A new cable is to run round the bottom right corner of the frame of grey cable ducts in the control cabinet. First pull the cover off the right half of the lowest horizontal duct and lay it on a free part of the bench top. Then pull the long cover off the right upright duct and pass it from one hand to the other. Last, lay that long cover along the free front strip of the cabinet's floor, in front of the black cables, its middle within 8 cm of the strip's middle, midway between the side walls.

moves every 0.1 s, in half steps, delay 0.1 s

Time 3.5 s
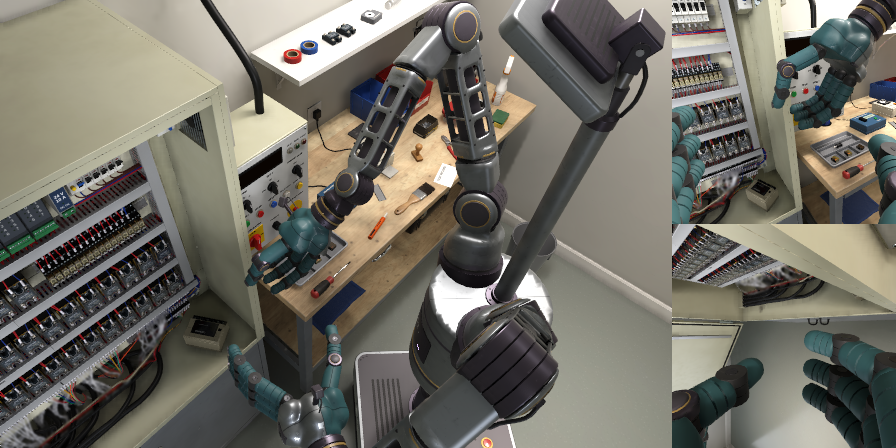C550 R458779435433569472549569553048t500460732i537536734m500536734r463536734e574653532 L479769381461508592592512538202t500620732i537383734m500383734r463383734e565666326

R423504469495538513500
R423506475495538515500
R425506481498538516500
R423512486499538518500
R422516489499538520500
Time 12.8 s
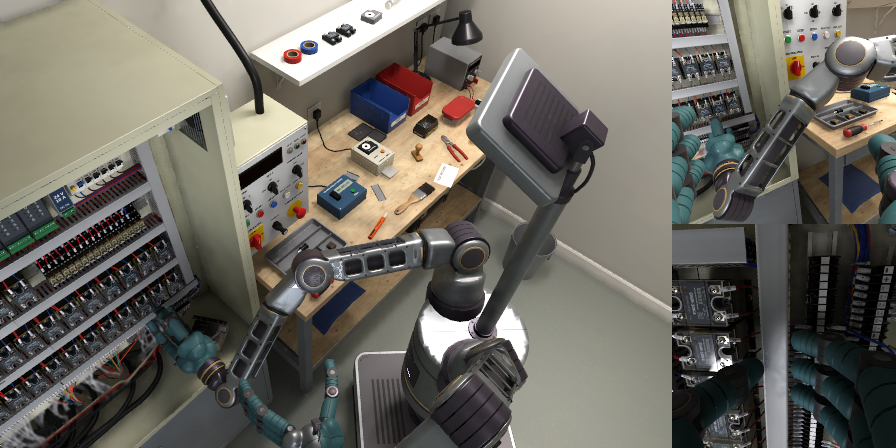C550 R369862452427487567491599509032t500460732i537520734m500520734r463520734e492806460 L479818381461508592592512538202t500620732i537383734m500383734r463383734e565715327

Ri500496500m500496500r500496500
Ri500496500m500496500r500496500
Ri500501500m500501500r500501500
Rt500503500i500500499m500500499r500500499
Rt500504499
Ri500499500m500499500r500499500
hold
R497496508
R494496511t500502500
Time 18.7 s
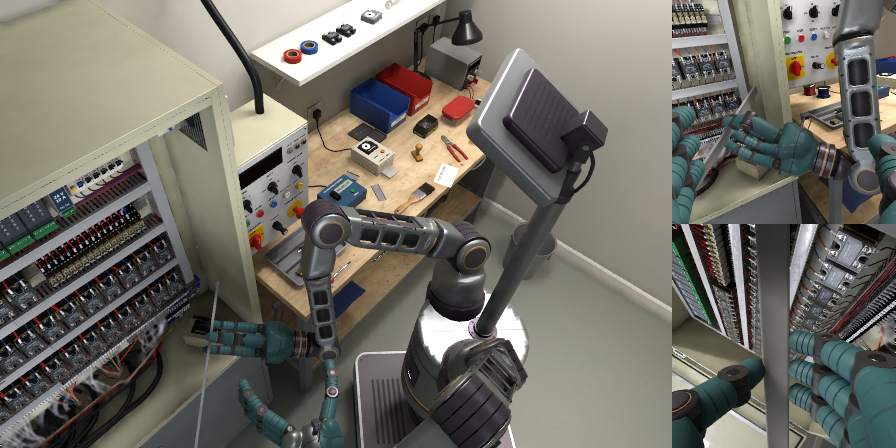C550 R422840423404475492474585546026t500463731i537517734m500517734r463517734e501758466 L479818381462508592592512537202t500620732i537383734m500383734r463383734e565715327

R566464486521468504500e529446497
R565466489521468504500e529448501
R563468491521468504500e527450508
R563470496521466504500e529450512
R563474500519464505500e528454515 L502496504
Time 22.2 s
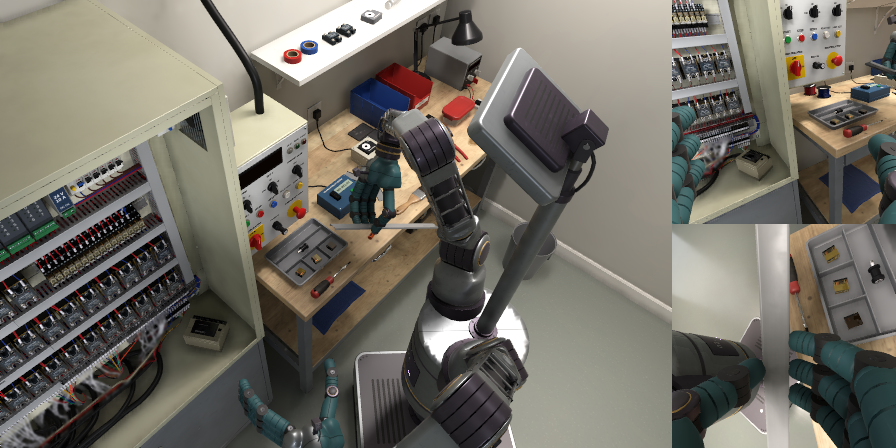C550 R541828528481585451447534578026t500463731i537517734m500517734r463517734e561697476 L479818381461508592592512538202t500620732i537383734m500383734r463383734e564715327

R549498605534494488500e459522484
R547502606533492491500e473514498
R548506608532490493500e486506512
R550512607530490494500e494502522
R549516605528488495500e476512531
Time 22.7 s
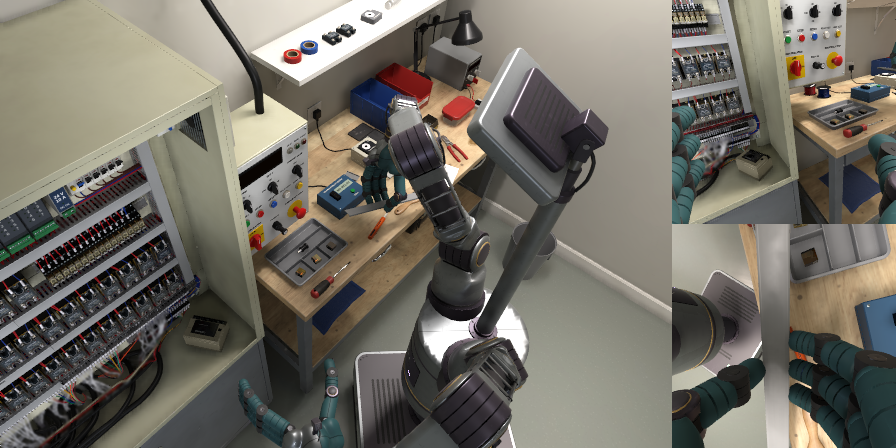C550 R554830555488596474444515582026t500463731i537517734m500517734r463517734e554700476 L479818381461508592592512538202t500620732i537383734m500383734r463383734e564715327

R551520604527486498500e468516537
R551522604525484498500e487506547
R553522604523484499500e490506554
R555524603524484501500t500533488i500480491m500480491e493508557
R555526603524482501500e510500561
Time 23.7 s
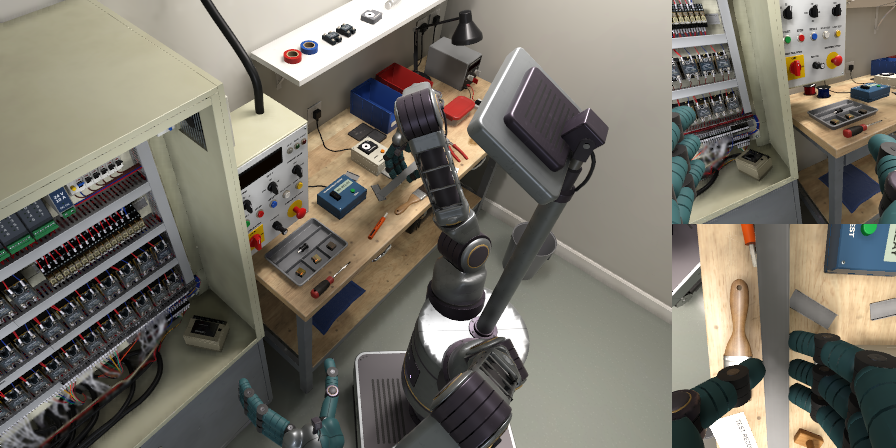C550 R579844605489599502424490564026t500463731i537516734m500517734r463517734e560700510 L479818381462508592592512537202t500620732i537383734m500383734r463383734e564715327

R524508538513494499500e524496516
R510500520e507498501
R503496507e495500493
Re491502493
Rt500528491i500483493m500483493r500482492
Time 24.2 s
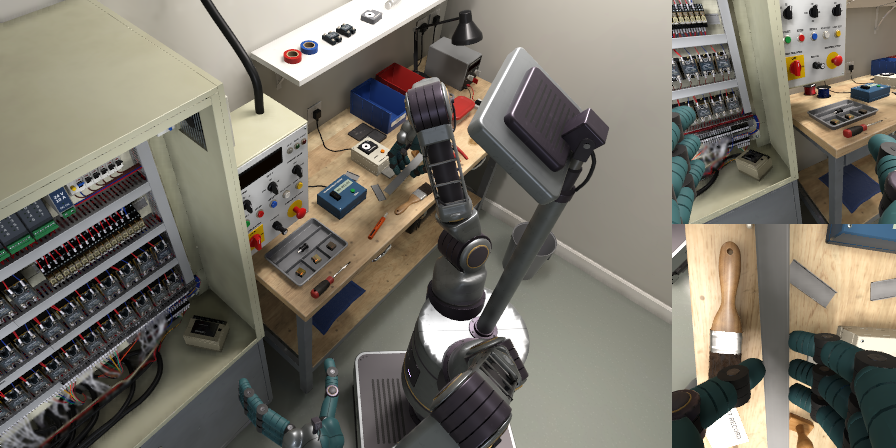C550 R583846612489599507421486560026t500463731i537516734m500517734r463517734e567699516 L479818381461508592592512538202t500620732i537383734m500383734r463383734e564715327

Rt500523493i500486494m500485494r500485493
Rt500522493m500486494
Rt500523493r500485494
R501496497
hold
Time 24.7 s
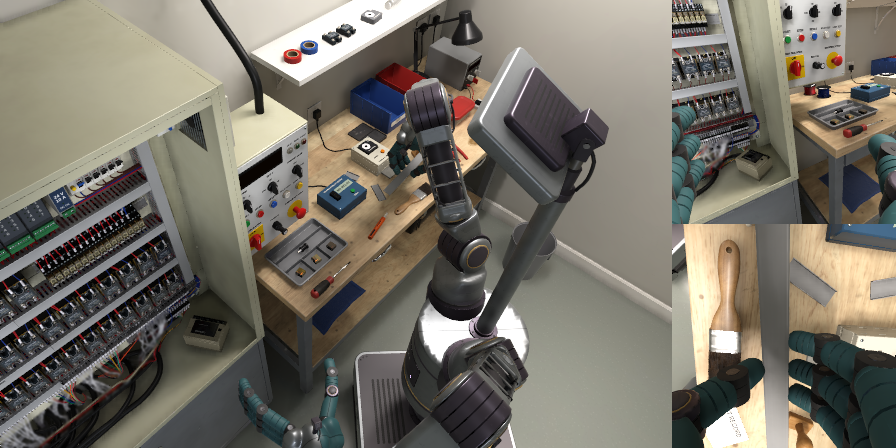C550 R583846612489599508421486560026t500462731i537516734m500516734r463516734e566699515 L479818381461508592592512538202t500620732i537383734m500383734r463383734e564715327

hold
R504498498
hold
R504506498
R502520499
R502538499
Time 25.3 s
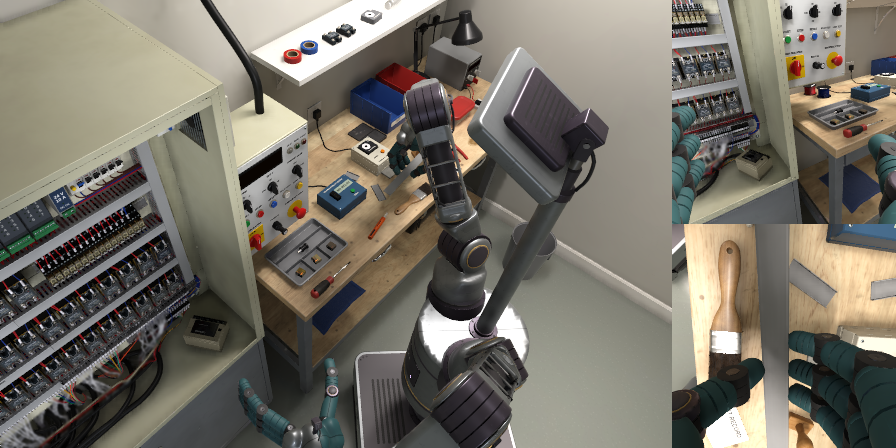C550 R583846611489599508421486560026t500462731i537516734m500516734r463516734e566699515 L479818381461508592592512538202t500620732i537383734m500383734r463383734e564715327

R502550499499500503500t500525492m500485494e534498536
R504550498t500529490i500484493m500483493r500483493e541498537
R504542498t500532488i500482492m500482492r500481492e536498531
R504530498t500534488i500481492m500481492
R501520497
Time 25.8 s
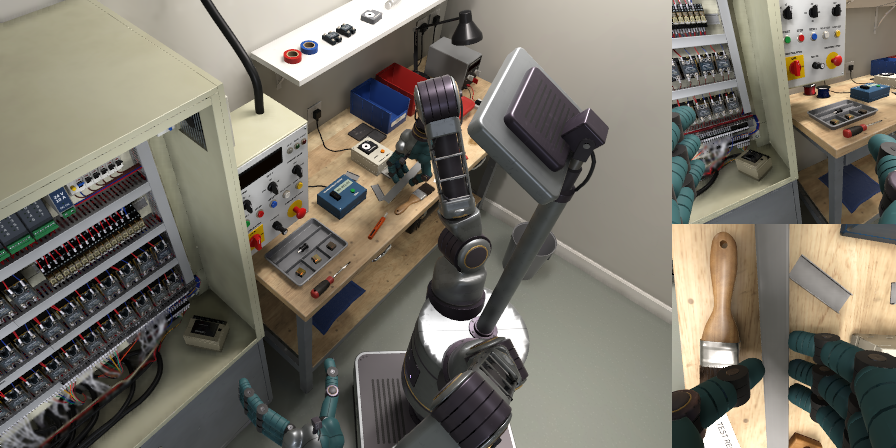C550 R583858611488599507421486560026t500462731i537516734m500516734r463516734e574699524 L479818381462508592592512537202t500620732i537383734m500383734r463383734e564715327

R502514499r500480491
R502514499e498504512
R502514499e492508512
R502516499e489508511
R502510499e490508508
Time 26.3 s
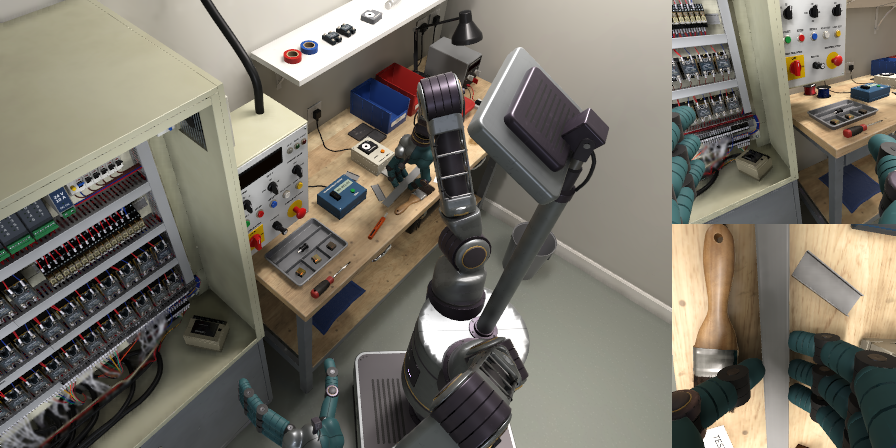C550 R583864611488599507421486560026t500462731i537516734m500516734r463516734e576699528 L479818381461508592592512538202t500620732i537383734m500383734r463383734e564715326

R502506499t500533487i500483493m500483493r500483493
R502506499t500516495i500492497m500492497r500492497
Rt500499500i500499500m500499500r500499500
Ri500500499m500500499r500500499
Rt500497501i500500499m500500499r500500499
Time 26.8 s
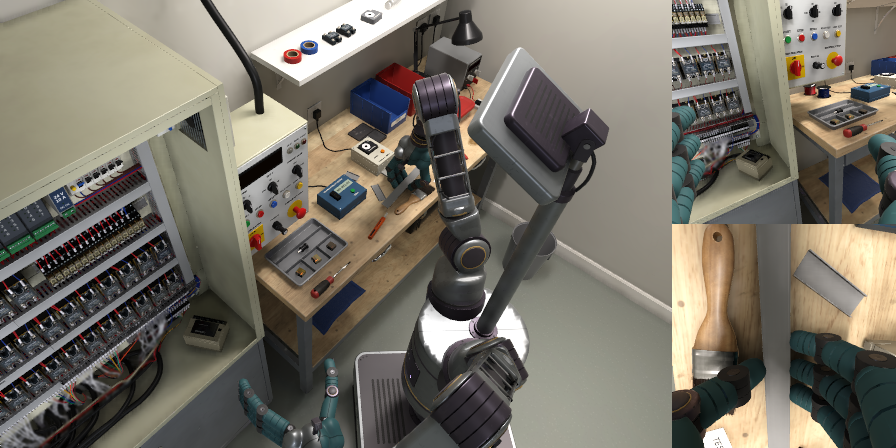C550 R583864611489599507421487560027t500463731i537518735m500518735r463518735e573701528 L479818381461508592592512538202t500620732i537383734m500383734r463383734e564715326

Rt500497501i500501499m500501499r500501499
Rt500495501i500502499m500502499r500502499
Rt500489502i500512500m500511500r500511500
Rt500487502i500518500m500518500r500518500
Rt500485502i500514500m500513500r500513500
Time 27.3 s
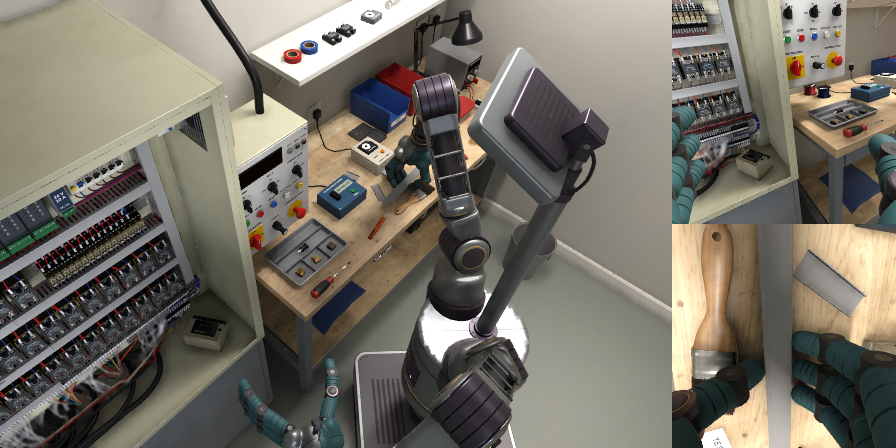C550 R583864611489599507421487560033t500462730i537523734m500523734r463523734e573701528 L479818381461508592592512538202t500620732i537383734m500383734r463383734e564715327

Rt500485502i500506500m500506500r500506500
Rt500485502
Rt500485503i500499500r500499500
Rt500486503
Rt500486503
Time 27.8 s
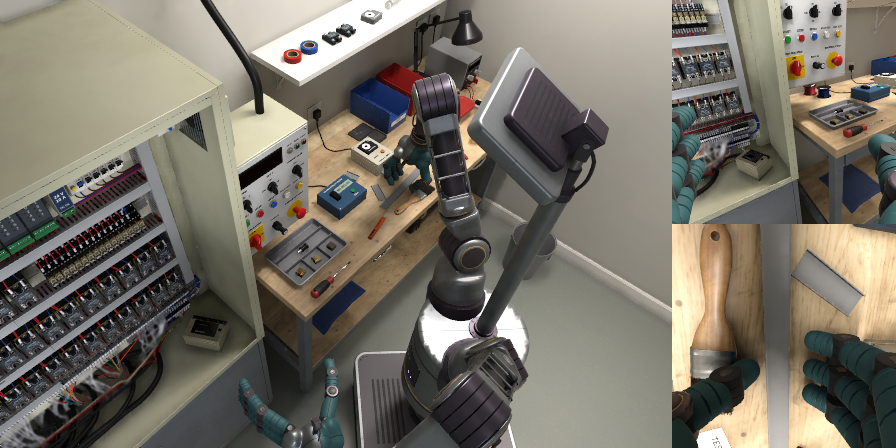C550 R583864612489599507421487560052t500455730i537536734m500536734r463536734e573701528 L479818381461508592592512538202t500620732i537383734m500383734r463383734e564715327

Rt500486503
Rt500486504i500500501
Rt500486504
hold
hold
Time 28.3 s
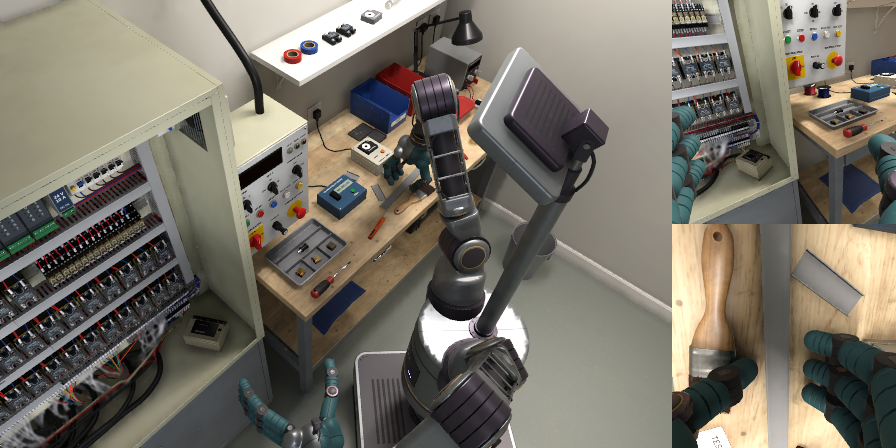C550 R583864612489599507421487560055t500453731i537536735m500536734r463535734e572701528 L479818381461508592592512538202t500620732i537383734m500383734r463383734e564715327

hold
hold
hold
hold
hold
Rt500487503
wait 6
Rt500488502
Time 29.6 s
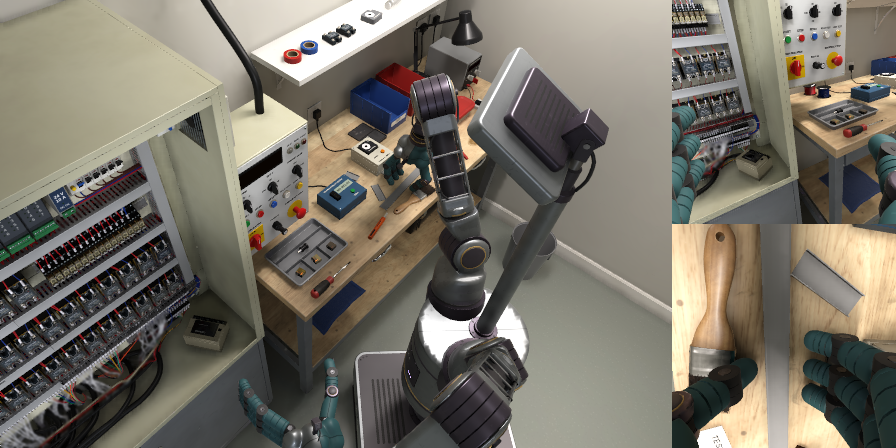C550 R583864612490599507421487560055t500453732i537536735m500536734r463535734e572701528 L479818381461508592592512538202t500620732i537383734m500383734r463383734e564715327

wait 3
Rt500488502
hold
Rt500489502
hold
R505500496t500502501i500501500m500501500r500502500 Lt500494500i500506500m500506500r500506500
R505482496t500504500 Lt500489500i500511500m500511500r500511500
R503456497t500505500 Lt500489500i500512500m500512500r500512500
R500428496499500503500t500506499 Lt500491500i500511500m500511500r500511500
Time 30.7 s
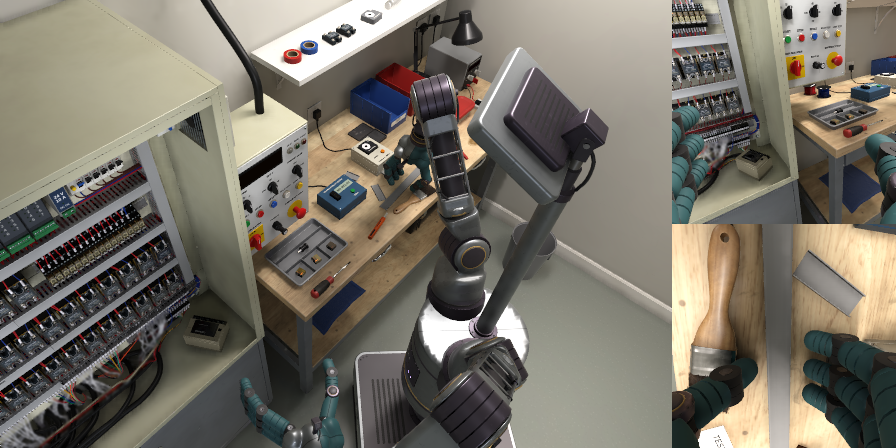C550 R584863611489599507421487560054t500454732i537536735m500536734r463536734e572701527 L479818381461508592592512538195t500613732i537390735m500390735r463390735e564715327

R488418477494498502500t500502499i500499499m500499500r500499500e458498444 Lt500493500i500511500m500511500r500511500
R471424451489496505500t500506499i500497499m500497500r500496500 Lt500494500i500511500m500511500r500511500
R456448425483494505500t500501500i500500499m500501500r500500501 Lt500493500i500511500m500511500r500511500
R450474410478492505500t500505500i500498500m500498500r500499500e467504457 Lt500492500i500511500m500511500r500511500
R447494401476492505500t500500501i500502500m500502500r500502500e482502466 Lt500492500i500511500m500511500r500511500
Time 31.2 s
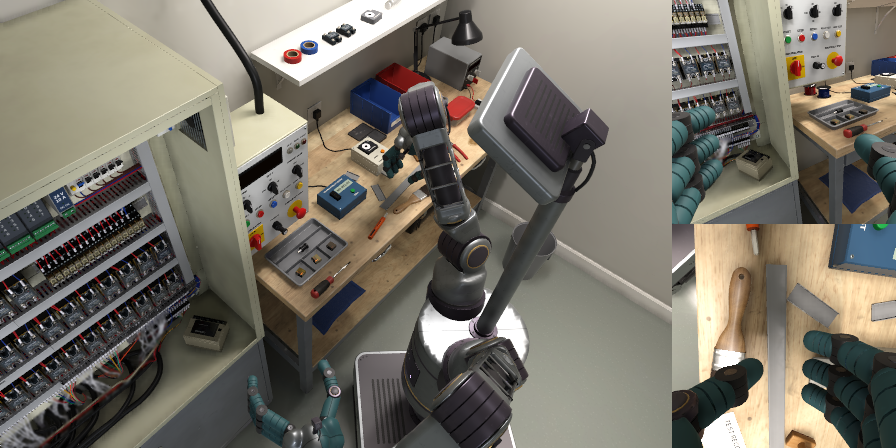C550 R578846603486599503420487559047t500460731i537535734m500535734r463535735e561700512 L479818381461508592592512538165t500601733i537408735m500408735r463408735e564715327

R444500400474492506500i500502501e488498470 Lt500491499i500511500m500511500r500511500
R444498400475492508500e491498473 Lt500491499i500511500m500511500r500511500
R444498400475492508500e494498474 Lt500491499i500511500m500511500r500511500
R444496400475494508500e496498474 Lt500490500i500512500m500512500r500512500
R443496398477494507500e498498475 Lt500489500i500512500m500512500r500512500
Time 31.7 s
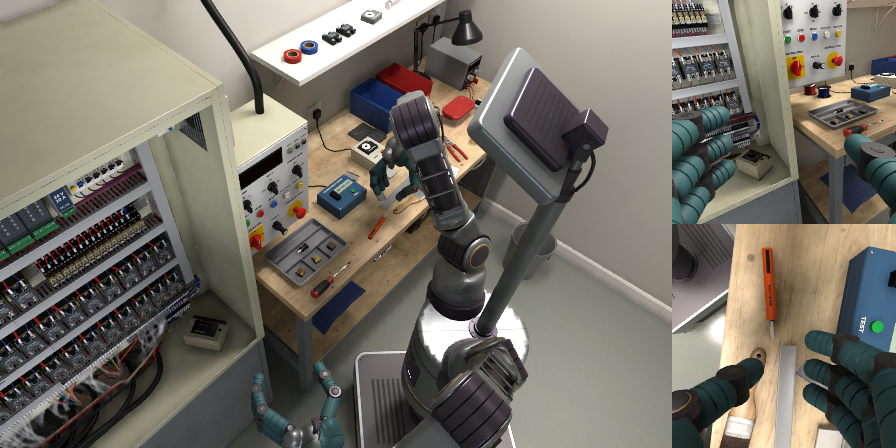C550 R564845578482597484417493555048t500461732i537537735m500537734r463537735e556700501 L479818381461508592592512538134t500588732i537426735m500426735r463426735e565715327

R444496400477492507500e500496474 Lt500489500i500512500m500512500r500512500
R444496400477492507500e504496477 Lt500489500i500512500m500512500r500512500
R444496400477492507500e505496481 Lt500489500i500512500m500512500r500512500
R443496398477492507500e507496480 Lt500489500i500512500m500512500r500512500
R443496398478494509500e508496482 Lt500488500i500512500m500512500r500512500
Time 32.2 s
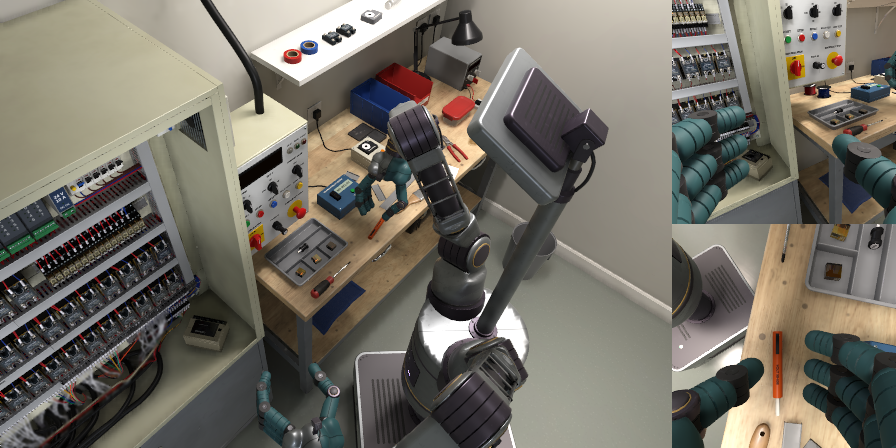C550 R549845552479592467414498551048t500460732i537537735m500537734r463537735e555700491 L479818381461508592592512538101t500573732i537444735m500444735r463444735e564715327

R442494400478494509500e510496483 Lt500488500i500512500m500512500r500512500
R442494400478494509500e511494485 Lt500488500i500512500m500512500r500512500
R442494400480494508500e511494485 Lt500488500i500506500m500506500r500506500
R444494400480496508500e511494485 Lt500488500i500504500m500504500r500504500
R442492400481496508500e512494487 Lt500488500
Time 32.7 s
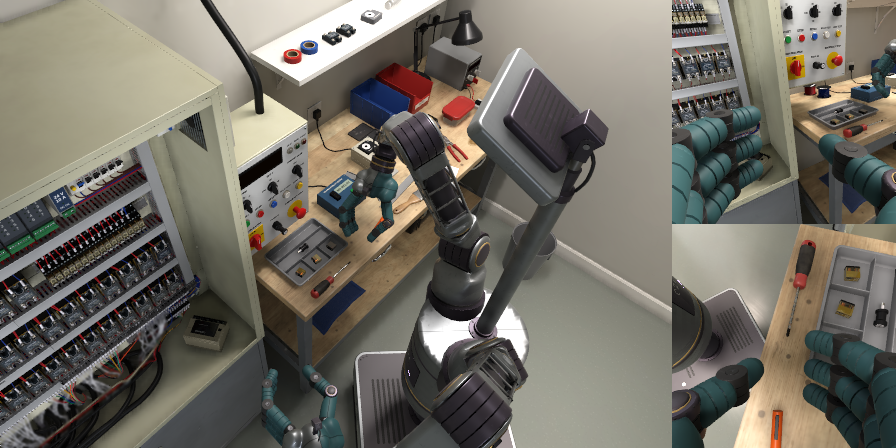C550 R533844526476584451411502546048t500460732i537537735m500537734r463537735e556699483 L479818381461508592592512538066t500556732i537461735m500461735r463461735e565715327

R442494400481496508500 Lt500488500
R442494400482496509500 Lt500496499i500503499m500503499r500503499
R441494403482498509500 Lt500489497i500507498m500507498r500507498
R441492403482498509500 Lt500496500i500500499m500500499r500500499
R439492404482498509500 L502496499496500502500t500493499i500502500m500502500r500502500
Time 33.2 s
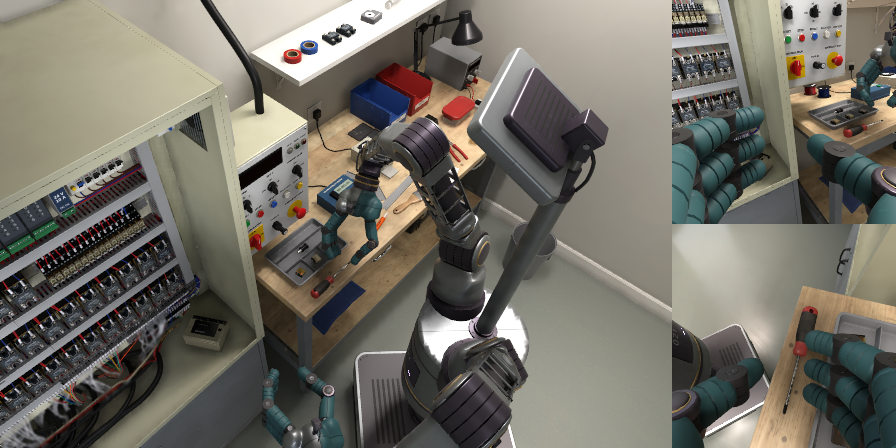C550 R518843501474575439409503542048t500460732i537537735m500537734r463537735e557699478 L479818381461508592592512538048t500542731i537465734m500465734r463465734e564715327

R437494405485500510500 L499498498493502503500t500501501i500496501m500496501r500496501
R436494405485502510500 L496498495484504504500
R437492405487502510500 L493500494477504507500t500502501
R436492407486504512500 L493498492469504508500
R438492406486506512500 L492500490465506510500
